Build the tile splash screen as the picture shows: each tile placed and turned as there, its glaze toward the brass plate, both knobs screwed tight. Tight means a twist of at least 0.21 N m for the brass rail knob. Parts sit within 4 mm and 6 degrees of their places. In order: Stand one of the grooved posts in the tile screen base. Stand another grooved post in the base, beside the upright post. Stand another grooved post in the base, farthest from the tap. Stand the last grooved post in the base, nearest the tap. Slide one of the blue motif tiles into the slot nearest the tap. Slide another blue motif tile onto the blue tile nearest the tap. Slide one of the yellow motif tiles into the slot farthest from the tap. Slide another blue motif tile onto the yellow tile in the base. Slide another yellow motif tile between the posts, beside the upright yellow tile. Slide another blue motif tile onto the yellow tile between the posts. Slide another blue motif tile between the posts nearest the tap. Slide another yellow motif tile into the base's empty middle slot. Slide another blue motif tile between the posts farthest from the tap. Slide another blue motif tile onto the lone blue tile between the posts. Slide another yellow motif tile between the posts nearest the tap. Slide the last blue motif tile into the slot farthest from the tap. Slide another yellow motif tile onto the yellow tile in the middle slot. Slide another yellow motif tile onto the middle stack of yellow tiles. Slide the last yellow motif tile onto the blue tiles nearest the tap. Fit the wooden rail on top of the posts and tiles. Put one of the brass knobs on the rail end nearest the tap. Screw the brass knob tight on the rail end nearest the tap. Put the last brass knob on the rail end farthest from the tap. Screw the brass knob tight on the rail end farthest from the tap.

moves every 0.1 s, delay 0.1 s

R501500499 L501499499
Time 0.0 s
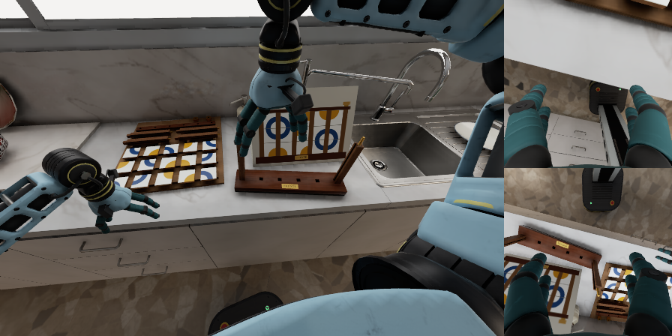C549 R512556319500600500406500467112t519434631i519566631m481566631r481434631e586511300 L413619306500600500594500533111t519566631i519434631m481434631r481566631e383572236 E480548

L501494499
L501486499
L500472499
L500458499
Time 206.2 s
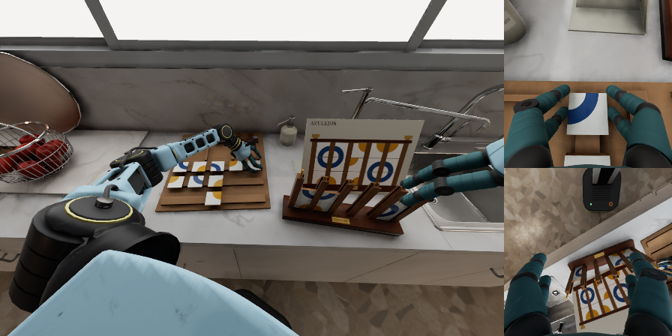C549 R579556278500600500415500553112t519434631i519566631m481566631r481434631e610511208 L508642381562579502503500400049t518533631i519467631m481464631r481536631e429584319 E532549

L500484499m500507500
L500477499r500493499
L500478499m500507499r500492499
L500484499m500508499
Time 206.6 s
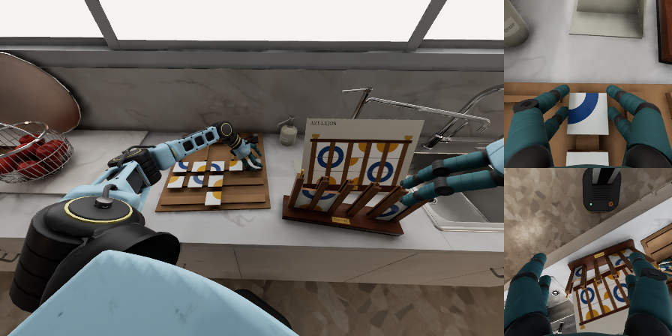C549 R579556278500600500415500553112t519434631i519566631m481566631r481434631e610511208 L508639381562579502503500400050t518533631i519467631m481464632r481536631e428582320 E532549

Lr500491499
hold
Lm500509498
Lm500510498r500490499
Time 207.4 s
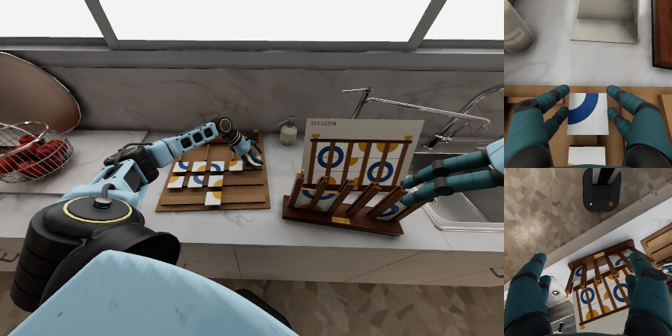C549 R579556278500600500415500553112t519434631i519566631m481566631r481434631e610511208 L509635380562579502503500400050t518533631i519467631m481464631r481536631e427581320 E532549

L502486441503503508500
L501485427503504510500m500512498r500487498
L502485416503505512500
L506486409504506513500m500513498e484483495
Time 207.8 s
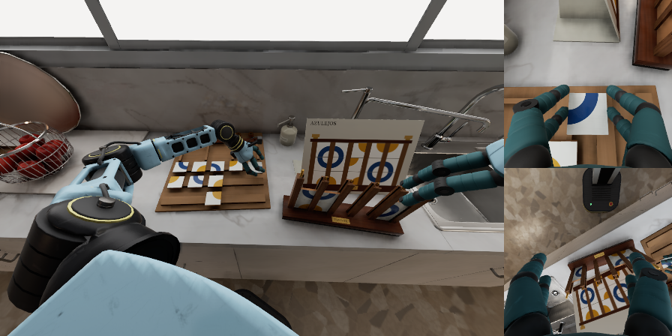C549 R579556278500600500415500553112t519434631i519566631m481566631r481434631e610511208 L509631365556583504501504400050t518533631i519467631m481464631r481536631e418576317 E532549

L511487406505507513500r500487498
L519489407508509512500m500514498r500486498
L528489409511510510500
L540489415516511507500m500515498
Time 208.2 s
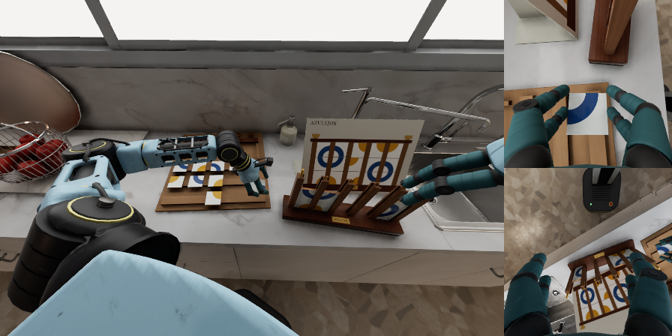C549 R579556278500600500415500553112t519434631i519566631m481566631r481434631e610511208 L512627337544590506493510401050t518533631i519467631m481464631r481535631e414572315 E532549

L550487421520511503500r500485498
L562483432524511499500e584545514
L571480442528511494500m500516498e595539509
L578476455531511490500r500484497e599528503
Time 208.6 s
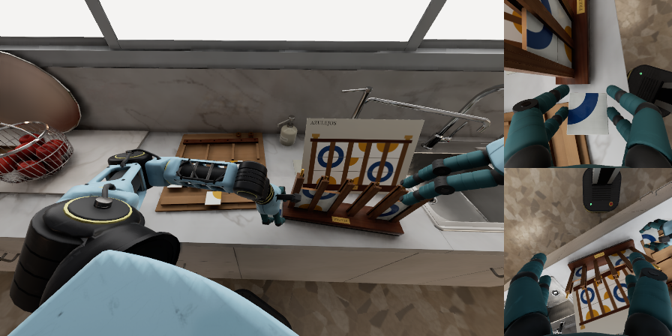C549 R579556278500600500415500553112t519434631i519566631m481566631r481434631e610511208 L526624312540590519480528406050t518533631i519467631m481464631r481535631e431585320 E532549

L582473466533511487500m500516498e595516497
L583469476534510485500r500483497e587504493
L583466485535509483500m500517497e578494491
L582462494536508481500r500483497e569487489
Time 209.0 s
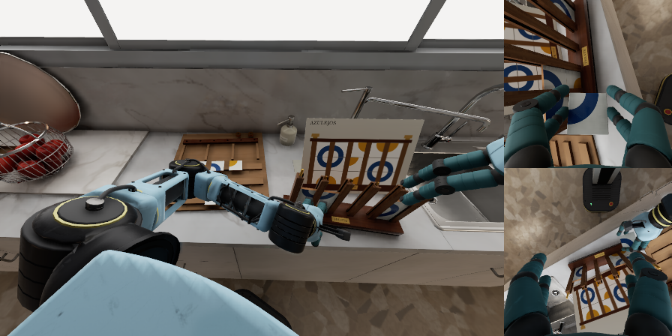C549 R579556278500600500415500553112t519434631i519566631m481566631r481434631e609511208 L551616300553574542475561424050t518533631i519467631m481464631r481535631e461592320 E532549

L580459501537506480500m500518497e561483489
L578456507537505479500r500482497e554480488
L574455512536504479500e548478487
L566457516534503480500m500519497e541478487
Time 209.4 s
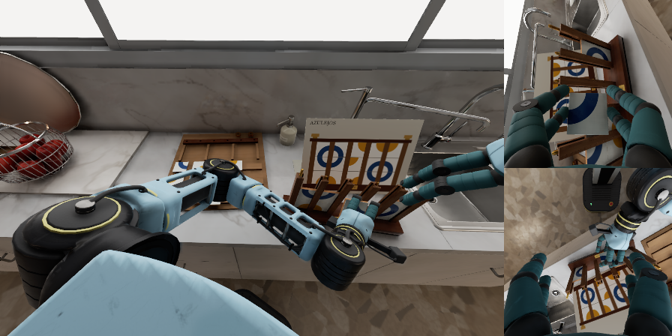C549 R579556278500600500415500553112t519434631i519566631m481566631r481434631e609511209 L577603300568541561487589455050t518533631i519467631m481465631r481535631e482587316 E532549

L556461519531501482500r500481496e533480488
L542473523525501486500
L529484526519500490500
L516497527m500520496r500480496
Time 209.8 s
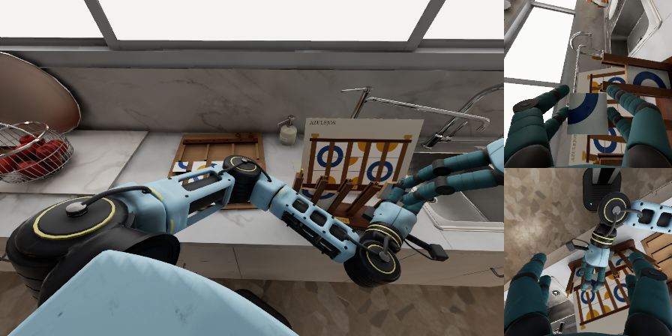C549 R579556278500600500415500553112t519434631i519566631m481566631r481434631e609511209 L597590305573504568506599488050t518533631i519467631m481465631r481535631e494581311 E532549

L508505526
L502507519
Lm500521496r500479496
hold
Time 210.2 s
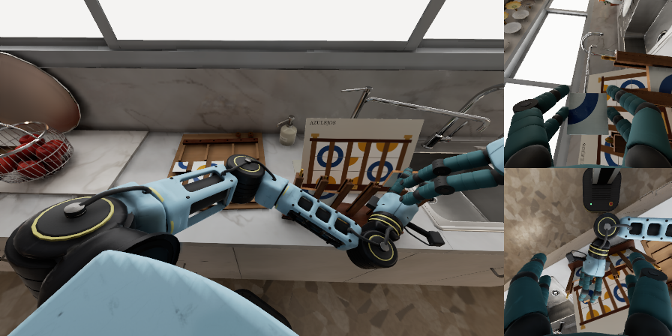C549 R579556278500600500415500553112t519434631i519566631m481566631r481434631e609511208 L602589312573494568511599498050t518533631i519467631m481465631r481535631e495580311 E532549

Lr500479495
Lr500478495
Lm500522495
hold
Lm500523495r500478495
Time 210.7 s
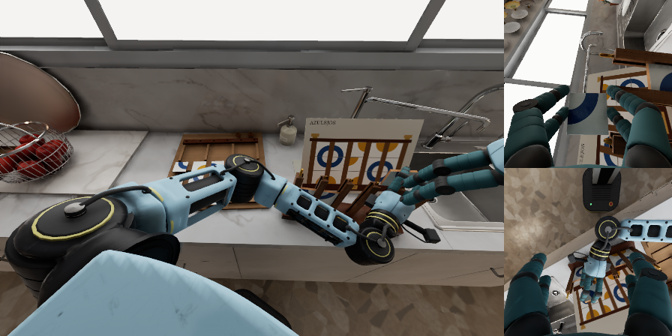C549 R579556278500600500415500553112t519434631i519566631m481566631r481434631e609511208 L602590313573494568510599498050t518533631i519467631m481465631r481535631e495581311 E532549

L497499501r500477495
L497499501501500500500
L497499501
Lm500524494
Lr500476494
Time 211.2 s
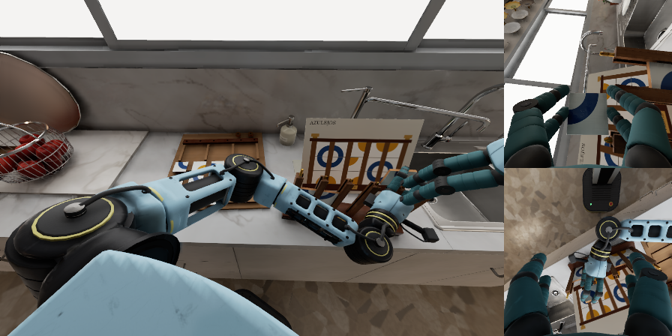C549 R579556278500600500415500553112t519434631i519566631m481566631r481434631e609511208 L602590314573494568510599498050t518533631i519467631m481465631r481535631e495581312 E532549

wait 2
Lm500525494r500475494
L498501499
L498502499
L498504499r500474494
L498504499
L497504500m500526494
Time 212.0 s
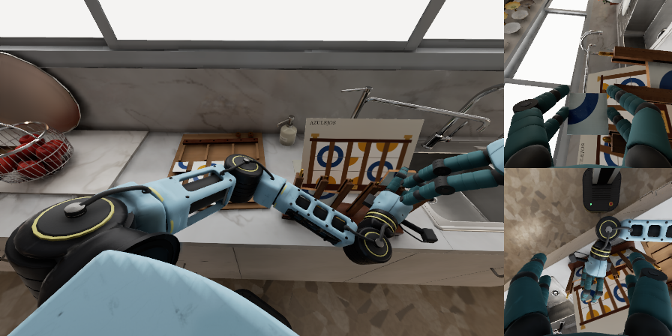C549 R579556278500600500415500553112t519434631i519566631m481566631r481434631e609511208 L602591314573493568510599499050t518533631i519467631m481465631r481535631e495581311 E532549

L496505500499500500500
L497505500r500473493
L498506500500500501500e501499499
L499506499500499503500e502498499
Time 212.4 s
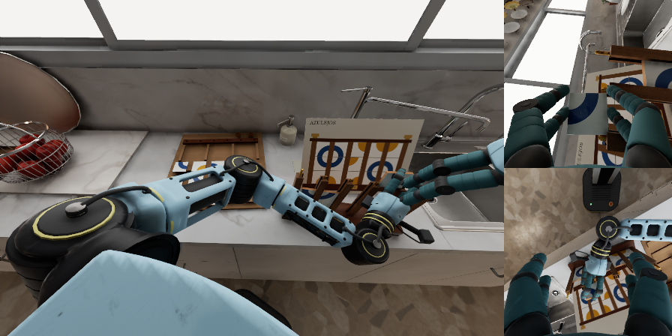C549 R579556278500600500415500553112t519434631i519566631m481566631r481434631e609511208 L601592314573494568510599498050t518533631i519467631m481465631r481535631e494582311 E532549

L500506499501500504500m500527493r500472493
L500506499501500505500
L500506499501500505500
L499507499501500505500
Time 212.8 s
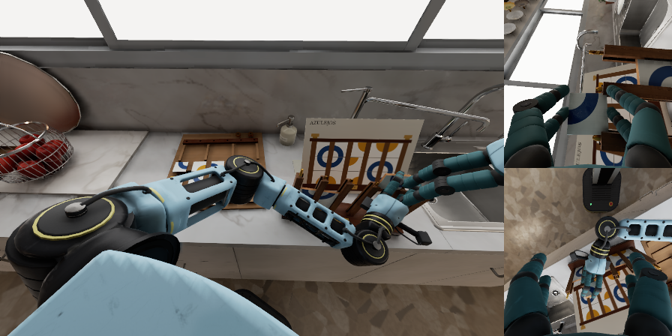C549 R579556278500600500415500553112t519434631i519566631m481566631r481434631e609511208 L602595314573496568507600499050t518533631i519467631m481465631r481535631e495581311 E532549

L499507499501500504500m500528493r500471492
L499507500500500503500
L500506500500500503500
Lr500470492
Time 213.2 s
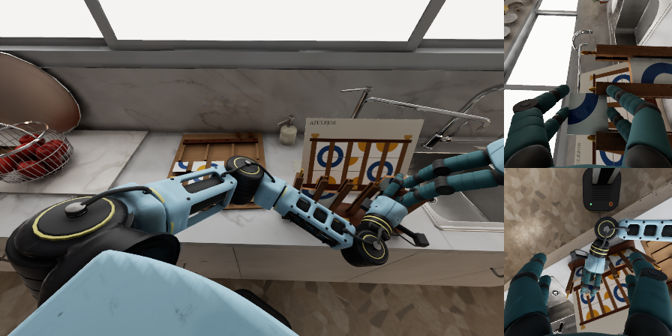C549 R579556278500600500415500553112t519434631i519566631m481566631r481434631e609511208 L602597314573499568502600500050t518533631i519467631m481465631r481535631e495582311 E532549

hold
Lm500529492
L498499499
hold
Lt500504500i500496500m500526494r500473493
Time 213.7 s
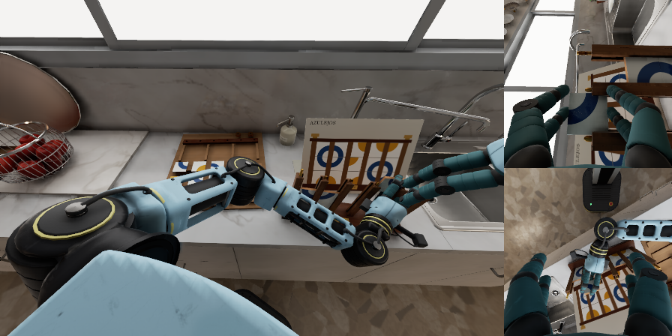C549 R579556278500600500415500553112t519434631i519566631m481566631r481434631e609511208 L602598314573500568500600499050t518533631i519467631m481465631r481535631e495582310 E532549

L498501500t500516500i500484500m500513498r500485498
L498504500t500523500i500477500m500503502r500495502
L498509500i500481500m500499503r500499503
L499515499m500496503r500503503
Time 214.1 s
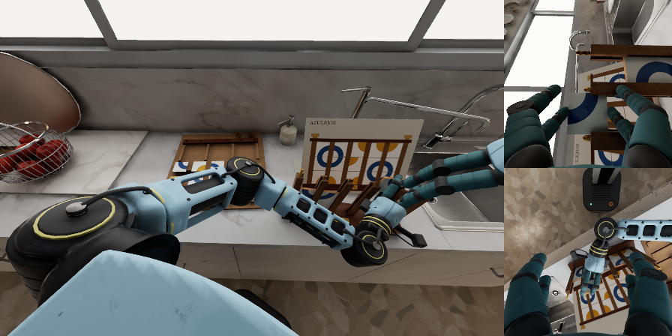C549 R579556278500600500415500553112t519434631i519566631m481566631r481434631e609511208 L602599314573500568500600499084t518551631i519451631m481464632r481536632e495582310 E532549

L499520499m500492502r500506502
L499525499m500488500r500509500e503508492
L498529499m500485497r500511499e503509491
L498532500m500487497r500511498e503510489
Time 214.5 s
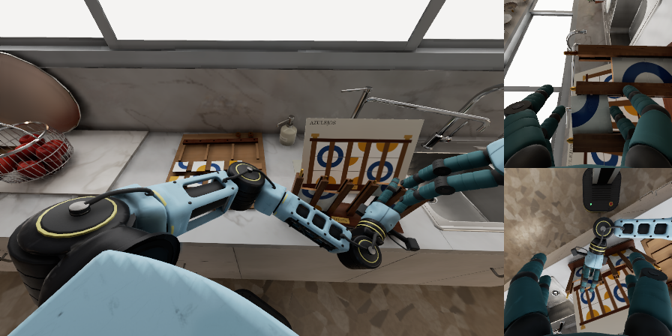C549 R579556278500600500415500553112t519434631i519566631m481566631r481434631e609511208 L602605314573500568500600499096t518557631i519444631m481457634r481542634e495584308 E532549

L498533500r500511498e503511488
L498534500r500509498
L498533499m500498499r500507498
L498532499r500504498
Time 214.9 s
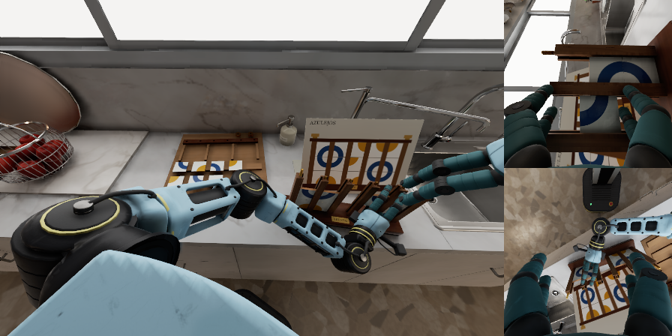C549 R579556278500600500415500553112t519434631i519566631m481566631r481434631e609511208 L602616314573500568500600500096t518557631i519444631m481444632r481556632e496588305 E532549

L498528499
L498525499
L498519500r500499500
L498514499r500498500
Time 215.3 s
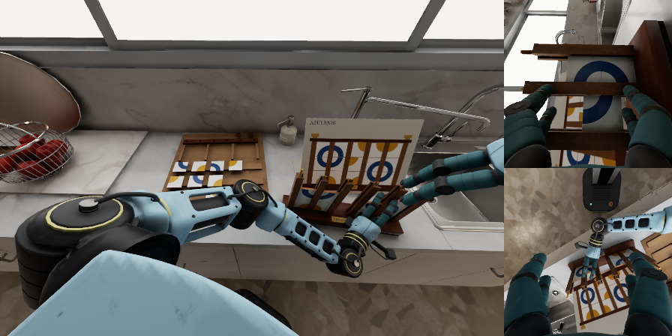C549 R579556278500600500415500553112t519434631i519566631m481566631r481434631e609511208 L602626314573500568500600500096t518557631i519444631m481444631r481560630e497592300 E532549

L498508498r500497500
L497504495
L497500493r500497501
L497499491
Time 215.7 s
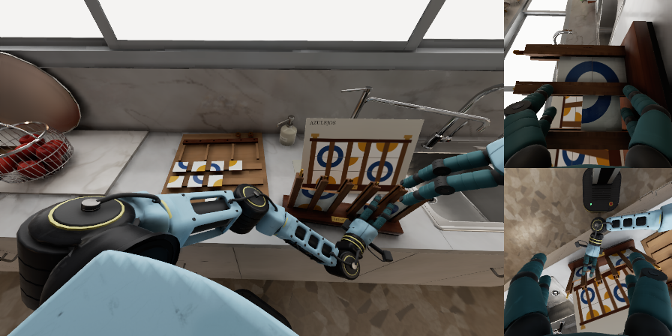C549 R579556278500600500415500553112t519434631i519566631m481566631r481434631e609511208 L602629313573500568500600500096t518557631i519444631m481444631r481558630e497593298 E532549

L497499490r500497501
L497499488r500498501
L496498484
L495497480r500501500e503500496
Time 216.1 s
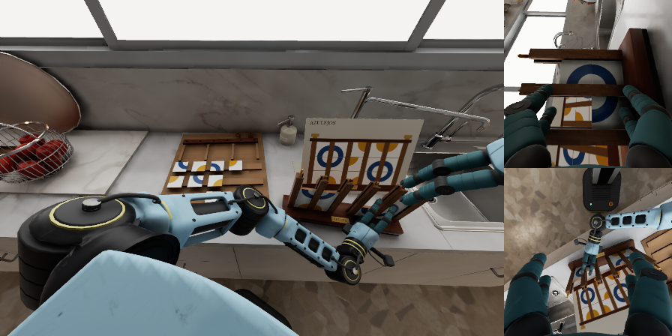C549 R579556278500600500415500553112t519434631i519566631m481566631r481434631e609511209 L602629310573500568500600499096t518557631i519444631m481444631r481556631e497594297 E532549

L496497482r500501500
L497497489
hold
hold
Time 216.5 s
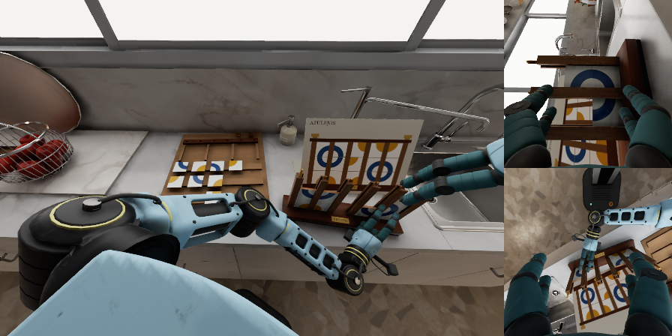C549 R579556278500600500415500553112t519434631i519566631m481566631r481434631e609511209 L601628305574500568500600500096t518557631i519444631m481444631r481556631e498594297 E532549

hold
L488498498495501501500t500490500i500510500m500510500r500491500
L477497495489501503500t500488500i500512500m500512500r500488500
L464495489481503506500t500488500i500512500m500512500r500489500
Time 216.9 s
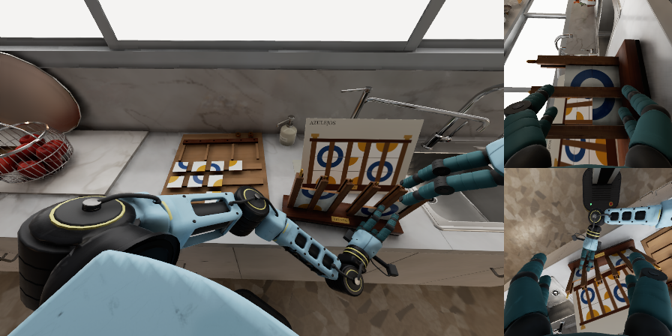C549 R579556278500600500415500553112t519434631i519566631m481566631r481434631e609511209 L599628305574502567499600497088t518552631i519448631m481448631r481553631e497594297 E532549

L456493484475504508500t500497500i500504500m500504500r500496500
L447492481469505510500t500487499i500520499m500520499r500480499e455496539
L441492480464505512500t500496500i500505500m500506500r500495500e450494537
L435494482461504514500t500484498i500523497m500523497r500477497e445492535
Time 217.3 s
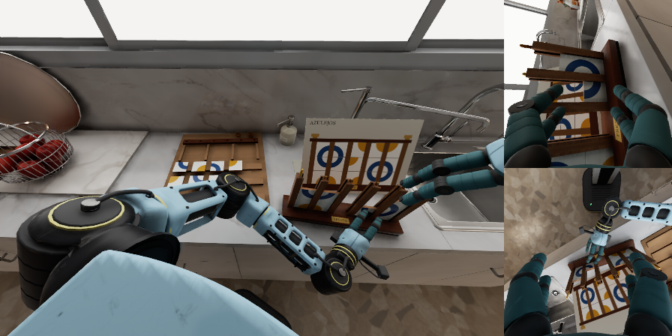C549 R579556278500600500415500553112t519434631i519566631m481566631r481434631e609511208 L586627300575527560489595470061t518539631i519462631m481462631r481539631e486594308 E532549

L430496485460503516500t500504500i500494500m500494500r500505500e439491531
L424499492460501516500e432488529
L419501499460500517500e423482525
L415503508461498516500e414474521
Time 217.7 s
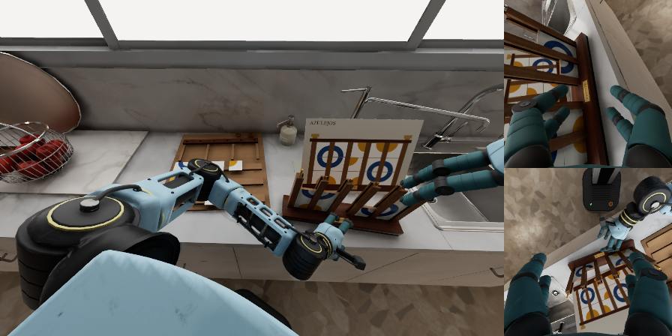C549 R579556278500600500415500553112t519434631i519566631m481566631r481434631e609511208 L564627295569562538474570434061t518540631i519462631m481462631r481538631e468591319 E532549

L414504516463497515500e408466513
L414504525467495513500e405459503
L416504532471494511500e407453492
L418504538475492509500e412449482
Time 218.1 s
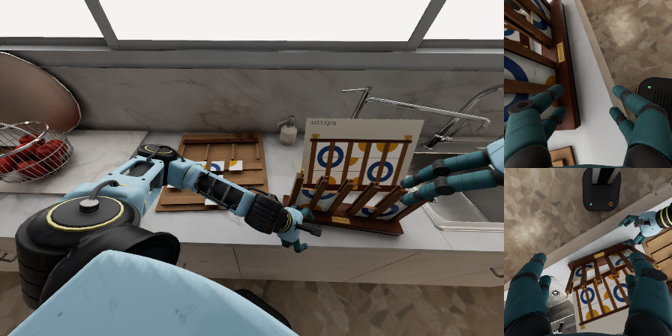C549 R579556278500600500415500553112t519434631i519566631m481566631r481434631e609511208 L537629300556582512467535412067t518542631i519459631m481459631r481541631e440582324 E532549

L421503543478491507500
L424502549482490504500
L426501553485490502500
L428499556488490500500
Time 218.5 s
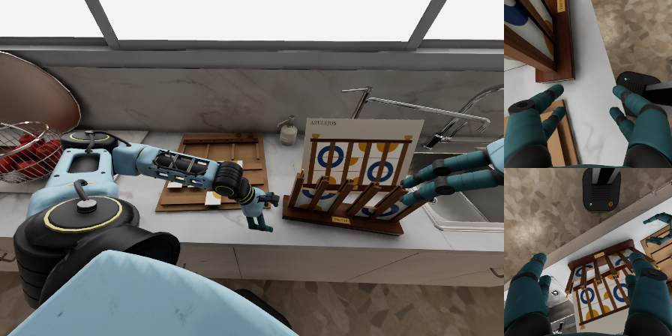C549 R579556278500600500415500553112t519434631i519566631m481566631r481434631e610511208 L513631313550587497474511404067t518542631i519458631m481459631r481541631e413567317 E532549

L430498559490489499500
L432497561493489497500
L434496563496488495500
L438495562499488494500
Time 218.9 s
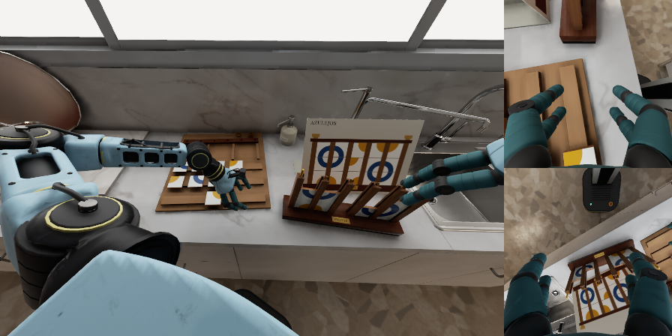C549 R579556278500600500415500553112t519434631i519566631m481566631r481434631e610511208 L491631332552585493485501401067t518542631i519458631m481459631r481541631e400555306 E532549

L442494559500489493500
L450496553501490493500
L459498545501491493500
L470503534501492495500
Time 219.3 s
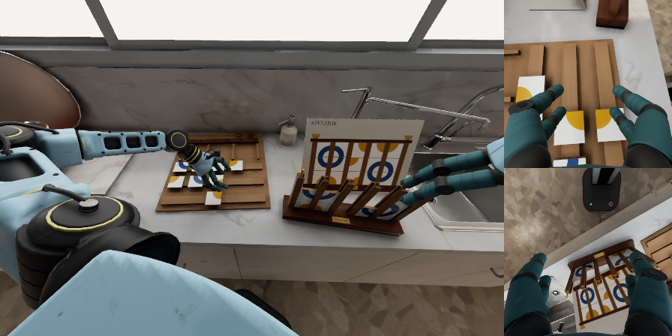C549 R579556278500600500415500553112t519434631i519566631m481566631r481434631e610511208 L473629351559581498497500400067t518542631i519458631m481459631r481541631e396551300 E532549

L479506524500494497500
L488506513
hold
hold
